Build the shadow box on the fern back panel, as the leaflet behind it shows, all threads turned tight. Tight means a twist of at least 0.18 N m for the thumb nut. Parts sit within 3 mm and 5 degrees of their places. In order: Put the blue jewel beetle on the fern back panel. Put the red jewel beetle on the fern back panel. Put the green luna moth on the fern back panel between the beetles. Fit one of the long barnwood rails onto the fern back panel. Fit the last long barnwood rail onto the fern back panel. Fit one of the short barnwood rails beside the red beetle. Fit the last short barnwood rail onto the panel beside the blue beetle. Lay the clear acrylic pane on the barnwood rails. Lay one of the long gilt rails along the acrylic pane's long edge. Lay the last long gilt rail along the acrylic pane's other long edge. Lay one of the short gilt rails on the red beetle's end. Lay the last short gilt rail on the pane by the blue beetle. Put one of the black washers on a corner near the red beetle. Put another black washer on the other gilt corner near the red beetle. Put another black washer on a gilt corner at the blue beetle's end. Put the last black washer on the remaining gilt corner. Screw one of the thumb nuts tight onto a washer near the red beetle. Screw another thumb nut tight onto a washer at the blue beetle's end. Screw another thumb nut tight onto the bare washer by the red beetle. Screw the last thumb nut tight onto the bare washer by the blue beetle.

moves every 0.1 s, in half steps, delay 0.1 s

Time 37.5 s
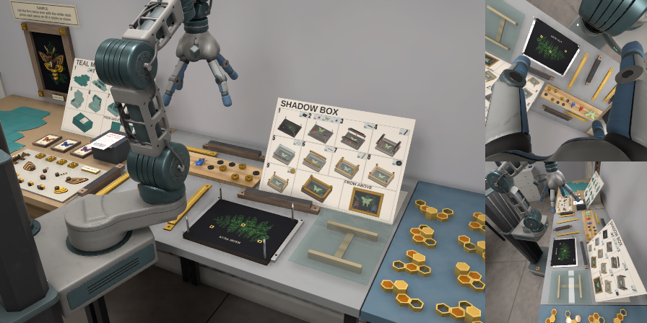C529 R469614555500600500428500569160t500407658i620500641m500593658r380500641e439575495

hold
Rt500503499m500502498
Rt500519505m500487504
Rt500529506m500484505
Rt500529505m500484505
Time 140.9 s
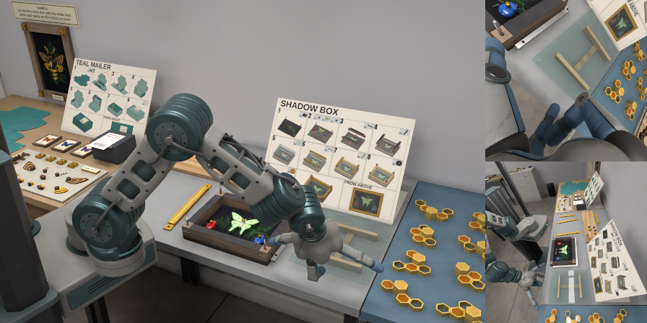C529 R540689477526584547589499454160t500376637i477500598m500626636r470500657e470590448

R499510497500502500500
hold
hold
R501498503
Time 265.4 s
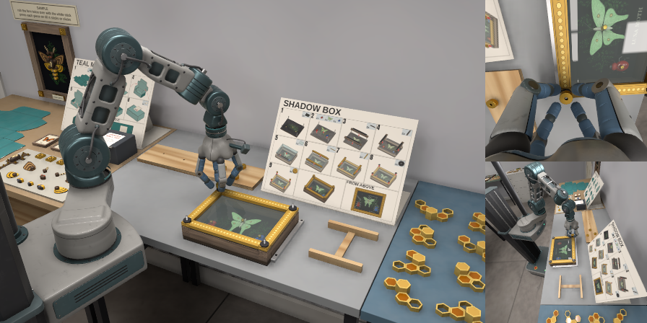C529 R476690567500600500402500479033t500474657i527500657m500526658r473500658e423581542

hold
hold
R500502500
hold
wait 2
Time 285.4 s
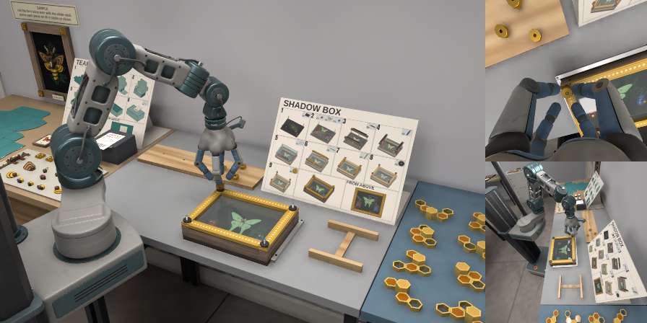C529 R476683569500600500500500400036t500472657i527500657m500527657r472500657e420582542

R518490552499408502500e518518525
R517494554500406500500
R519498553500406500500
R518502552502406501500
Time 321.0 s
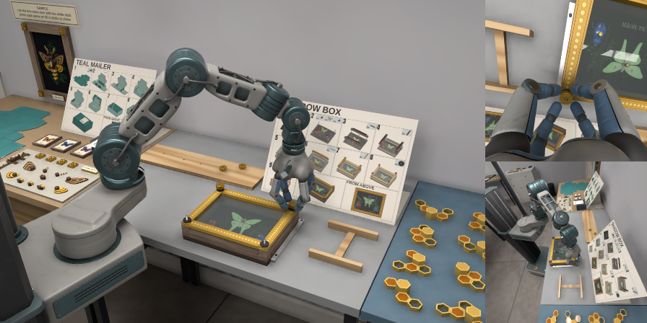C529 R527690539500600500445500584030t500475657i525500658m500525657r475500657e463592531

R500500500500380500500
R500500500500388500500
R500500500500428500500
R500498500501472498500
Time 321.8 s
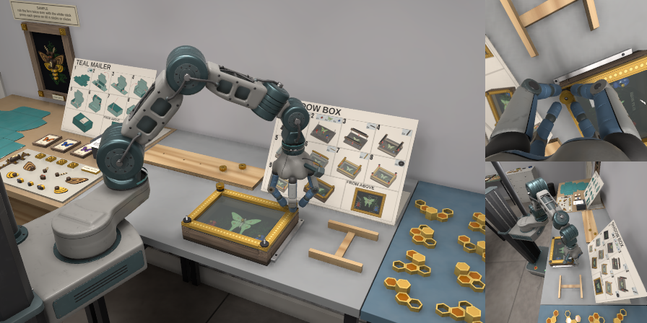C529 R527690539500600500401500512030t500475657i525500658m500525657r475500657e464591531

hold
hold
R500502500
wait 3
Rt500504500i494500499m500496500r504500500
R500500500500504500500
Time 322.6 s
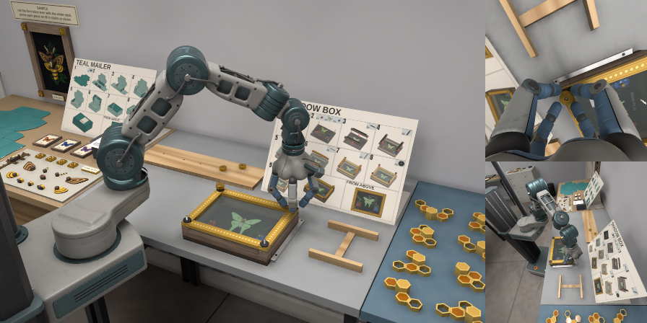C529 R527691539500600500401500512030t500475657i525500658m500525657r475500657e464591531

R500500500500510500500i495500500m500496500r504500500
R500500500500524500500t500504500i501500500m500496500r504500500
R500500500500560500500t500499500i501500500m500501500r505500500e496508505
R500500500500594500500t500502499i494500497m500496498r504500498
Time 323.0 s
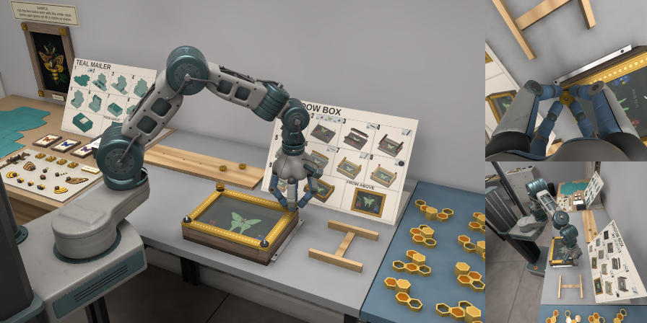C529 R527691539500600500402500521024t500479657i521500658m500522658r478500657e464591531

R500500500500612500500t500507496i485500493m500487493r511500494
R501500498500616500500t500513494i478500489m500480489r519500489
R500500500500616500500t500513493i478500488m500480489r521500488
R500500500500616500500t500512494r520500489
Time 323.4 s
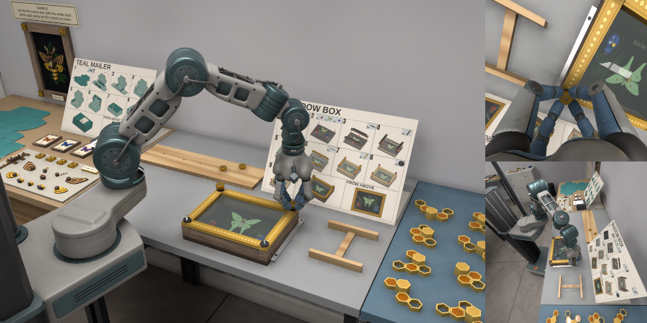C529 R527691539500600500443500582019t500481656i519500657m500519656r481500656e463592531

R500498500500616500500i479500489m500481490
R500498500500614500500e494510504
R500498500502614501500
R500498500502616501500
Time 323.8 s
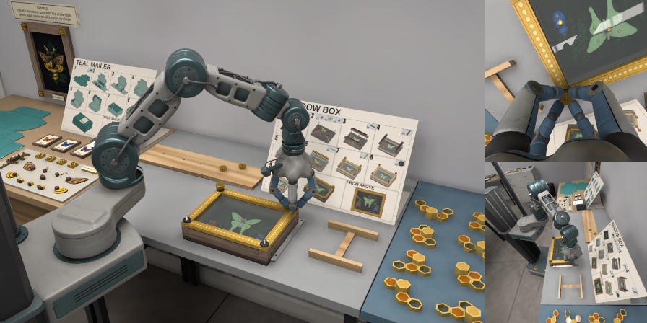C529 R527691539500600500523500597018t500481656i519500656m500518656r481500656e463593532

R500500500500616500500
R498500499500616500500
R498498499500616500500
R500500500500614500500
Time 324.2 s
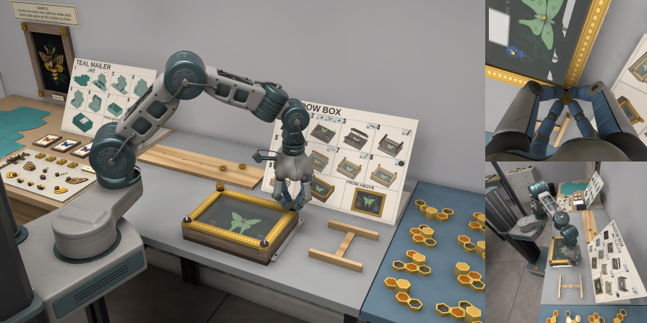C529 R527691539500600500588500548018t500481656i519500657m500518656r481500656e463594532

R500500500500614500500e497508503
R500500500500616500500
R500500500500616500500
R500500500500616500500
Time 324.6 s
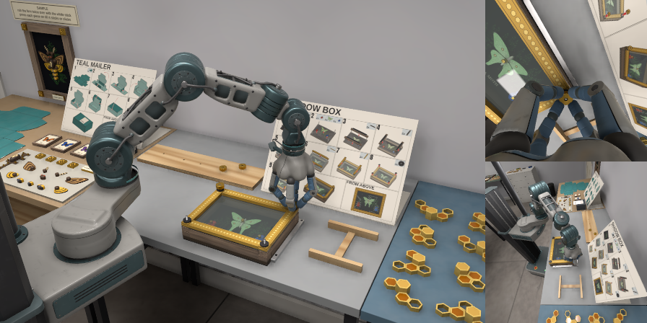C529 R527691539500600500594500466018t500481656i519500657m500518656r481500656e462596532

R500498500500616500500
R500498500500616500500
R500500500501616498500e493508501
R500500500501616498500t500507497i485500493m499487494r513500493
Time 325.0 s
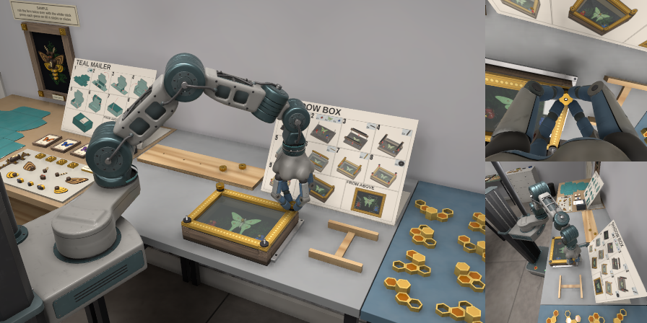C529 R527691539499600500538500407018t500481656i519500657m500518656r481500656e462596532

R500498500500616500500m499487494
R500500500500608500500t500509496i482500491m499485493r515500492
R500500500500570500500t500510495i480500489m498482491r518500490
R500500500500528500500t500512494i478500488m498480489r520500489
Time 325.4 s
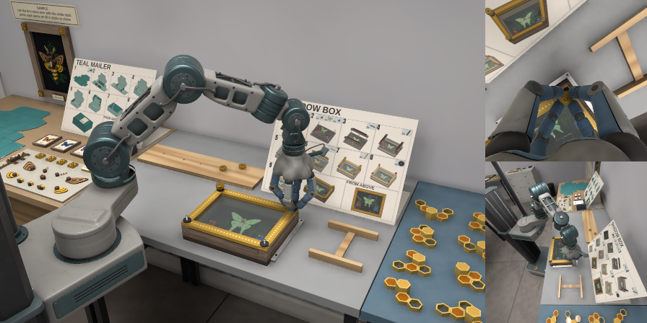C529 R527691539500600500458500409019t500481656i519500657m500519656r481500656e461597533

R500500500m498480489
Rm498480489
Rt500509496i483500491m499485492r515500492
R500498500t500503499i494500498m500495498r505500498
Rt500499500i501500500m500501500r499500500
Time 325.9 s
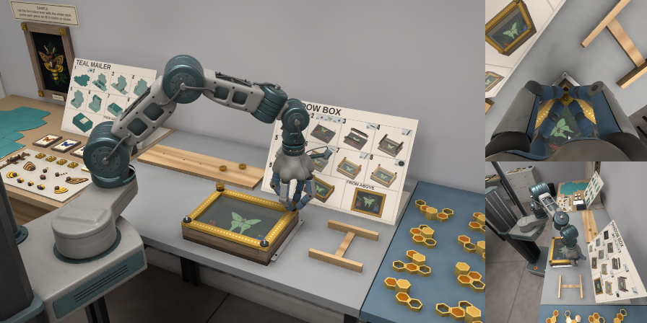C529 R527691539500600500449500414019t500481656i519500657m500519656r481500656e461597533

R500498500t500497500i503500500m500503500r497500500
R500494500t500495500i505500500m500505500r495500500
R497474501
R491454507500492500500t500498500i504500500
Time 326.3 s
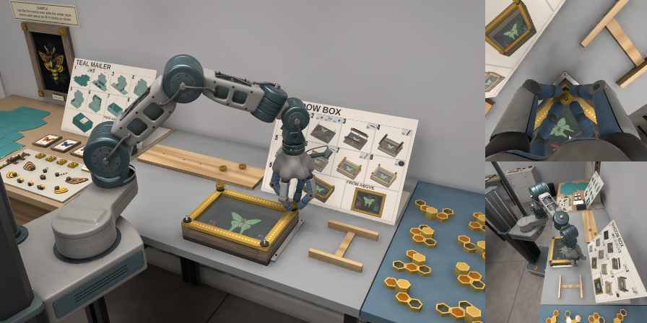C529 R527690539500600500448500415027t500477656i523500657m500523657r477500657e461597533

R462452530500460500500t500498500i503500500m500503500r498500500
R431464554500428500500t500498501i503500500r498500501
R412478568500410500500
R409490571500404500500t500498501m500502501e426476528
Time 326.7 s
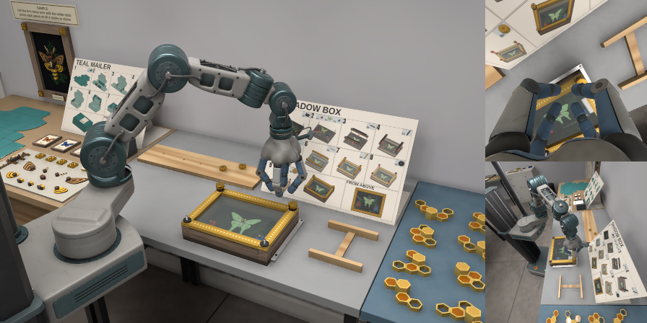C529 R517681546501600500481500402033t500474657i527500657m500526657r474500657e453591535

R410500573499400502500r499500500e428484529
R411502576499400502500
R424500581499400502500
R439500585499400502500
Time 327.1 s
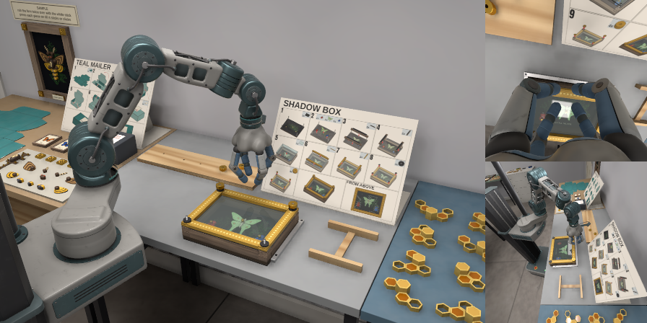C529 R498681562500600500551500414036t500473658i527500657m500528658r473500658e437586541

R459500596500400500500
R473500603500402500500
R490500610500402500500
R501500615500402500500
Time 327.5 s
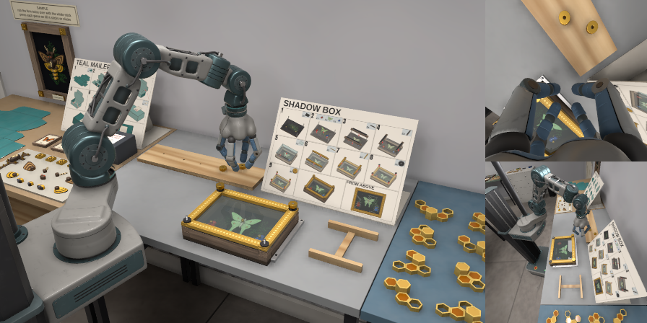C529 R490680583500600500595500470036t500473658i527500657m500528658r473500657e432586548

R506502617500400500500
R507506615502402501500e534548559
R507522604502412501500
R506538587502426501500
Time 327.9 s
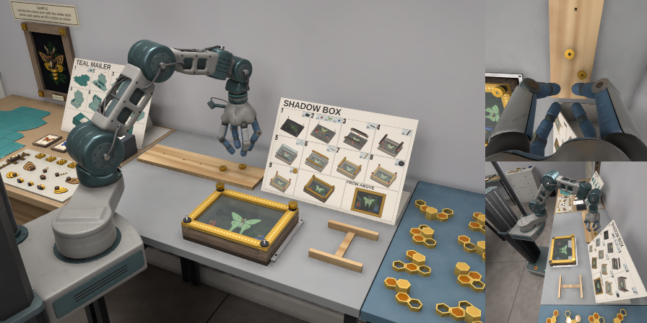C529 R491681607500600500592500540036t500473658i527500657m500528658r473500657e438594560

R505548552500456500500
R503546519
R500528500
R499510497503500499500
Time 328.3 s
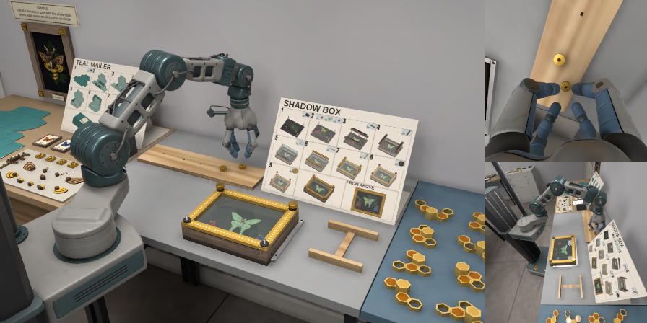C529 R492691617500600499577501563036t500473658i527500657m500528658r473500657e444603569

R501502498
hold
R501502498
R501516498
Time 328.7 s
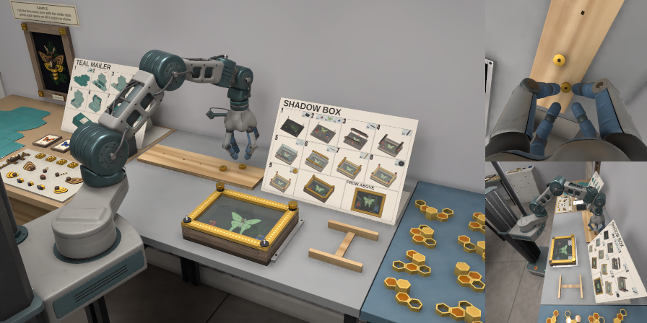C529 R492692616500600500577500564036t500473658i527500657m500528658r473500657e444603568

R500534500
R500542500
R500540500
R500532500
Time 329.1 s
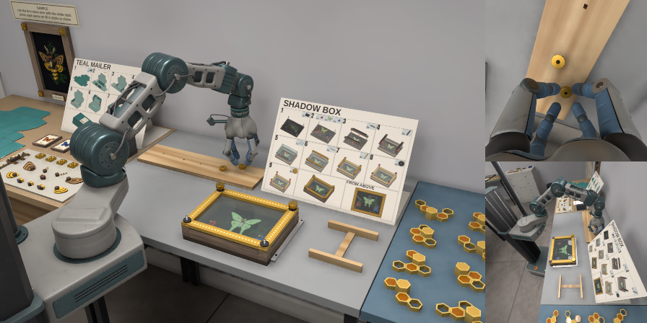C529 R492698616500600500577500564036t500473658i527500657m500528658r473500657e444605569

R500524500
R500512500
hold
hold
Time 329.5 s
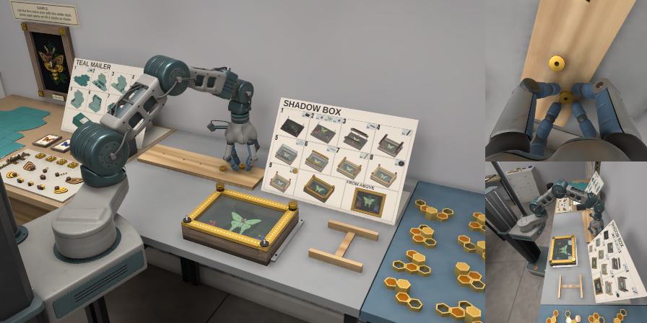C529 R492702616500600500577500563036t500473658i527500657m500528658r473500657e445607570

R500502500t500505500i495500500m500494500r505500500
hold
Rt500505500i495500500m500494500r505500500
Rt500505500i495500500m500494500r505500500
Rt500505500i495500500m500494500r505500500
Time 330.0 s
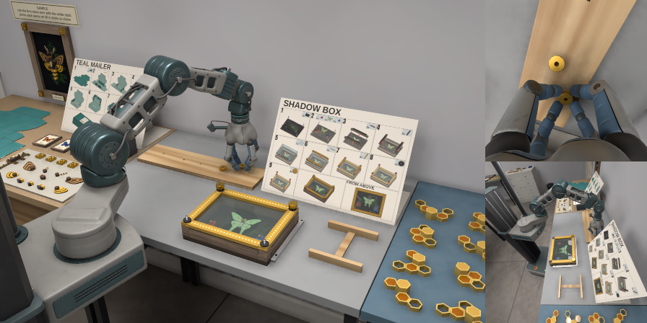C529 R492703616500600500577500563025t500478658i523500657m500522658r478500658e445607570

Rt500505500i495500500m500494500r505500500
Rt500502499i499500499m500498499r502500499
R501498498t500507496i491500495m500489494r510500495
R501478498t500512493i483500490m500481489r518500490
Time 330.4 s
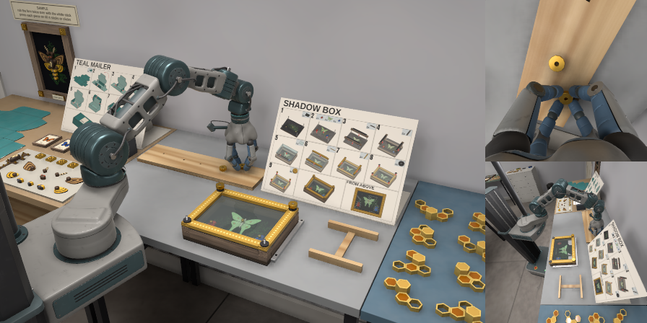C529 R492703616500600500577500563021t500480658i520500658m500520659r480500658e445607570

R499452497t500515492i477500488m500476486r523500487
R494424489500492500500i479500489
R488410471500482500500
R474426437500460500500
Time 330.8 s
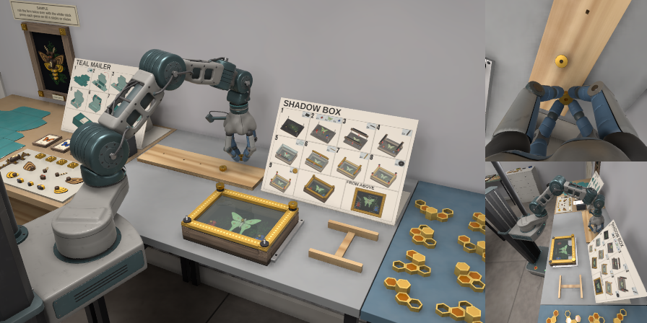C529 R491691615500600500575500567018t500481657i519500657m500519657r481500657e443602568

R460456406499440502500e444434441
R452480390499430502500
R450494385498426499500
R450500383498426499500
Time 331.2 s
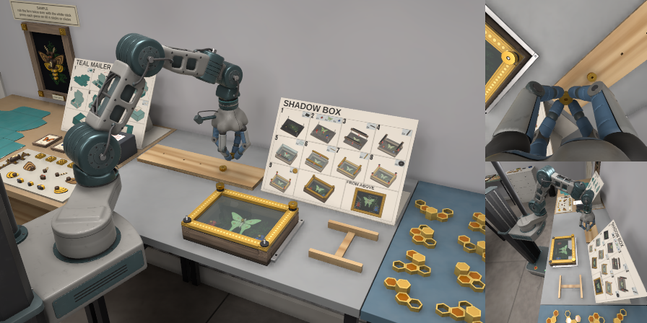C529 R483682595500600501540499592018t500481657i519500657m500518657r481500657e433588556

R450500383497426501500
R450500385497426501500
R452502385497424501500
R452500385497424501500
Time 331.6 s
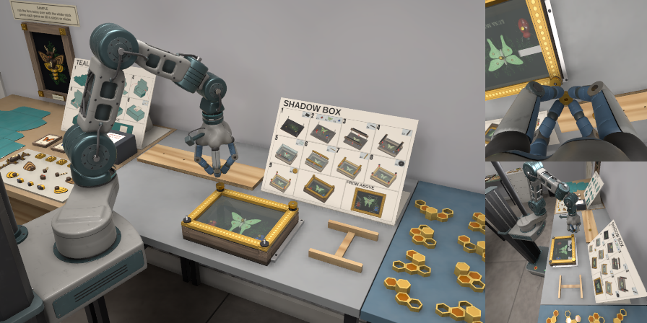C529 R473683571500600501487499599018t500481657i519500657m500518657r481500657e421578543

R452500384497426501500
R452500385497426501500
R451502387497428501500
R454504395498432499500
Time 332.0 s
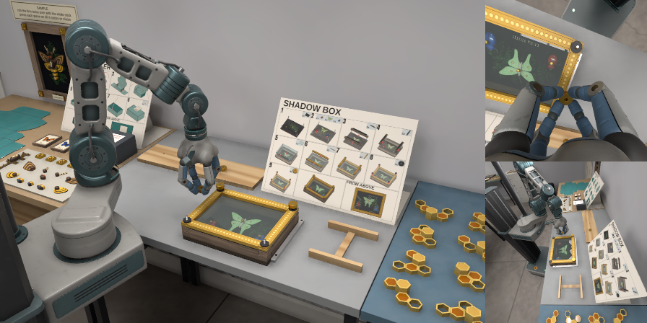C529 R462683547500600501438499578018t500481657i519500657m500518657r481500657e409574532

R460506406498440499500
R473512433497456501500
R484518459497474501500e500502496
R493514480497488501500e505502493
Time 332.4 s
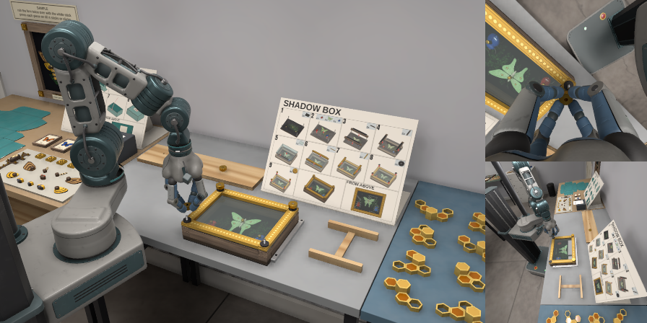C529 R455685529500600501412500548018t500481657i519500657m500518657r481500657e400573530

Re503502493
Re501500492
Re501500492
hold
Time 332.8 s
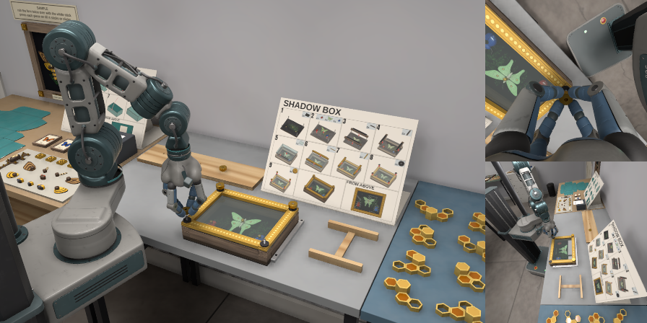C529 R455686528500600500412500547018t500481657i519500657m500518657r481500657e400573530

hold
R500500500500486500500
R500502500500474500500
R500504500500468500500
R500508500500470500500
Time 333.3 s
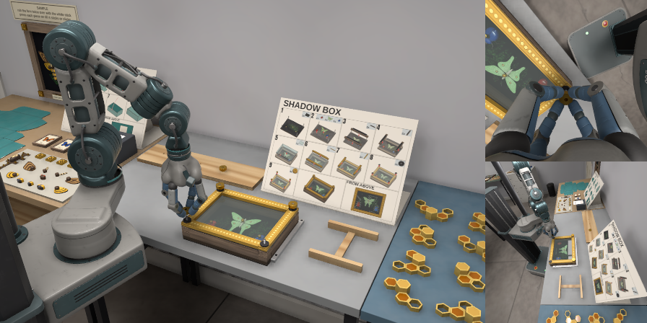C529 R454686528500600500408500538018t500481657i519500657m500518657r481500657e400573530

R499512502500478500500
R497514501
R500510500
hold
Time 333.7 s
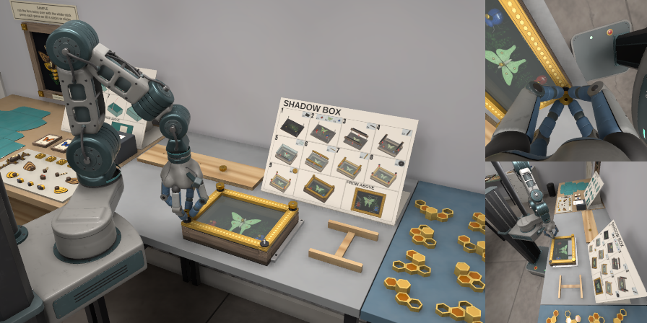C529 R454688529500600500403500523018t500481657i519500657m500518657r481500657e402573530

R500500500500500500500
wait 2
R500502500
R500506500
R500508500
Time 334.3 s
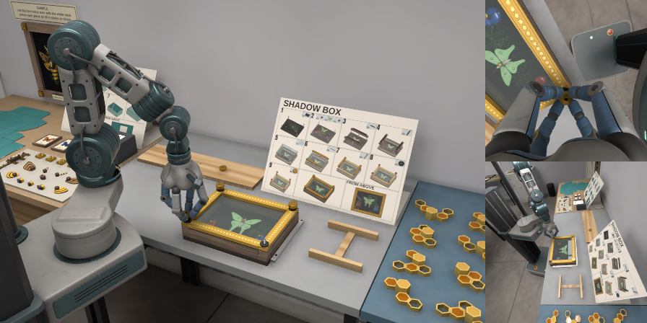C529 R454689529500600500403500523018t500481657i519500657m500518657r481500657e403573530

R500506500500502500500
R500502500500518500500
R500502500500542500500e498506495
R500502500500576500500e493510491
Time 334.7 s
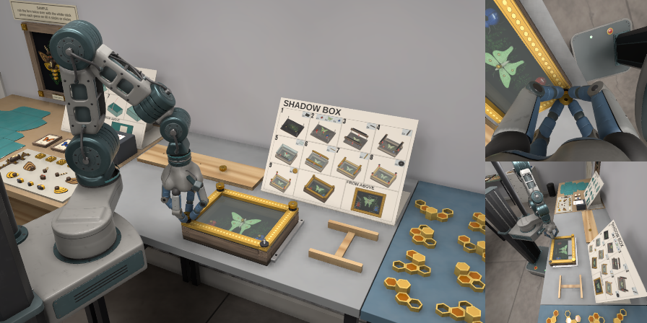C529 R454690529500600500405500532018t500481657i519500657m500518657r481500657e403574529

R498502499500604500500
R500502500500618500500e496504494
R500502500500620500500
R498502499501620498500
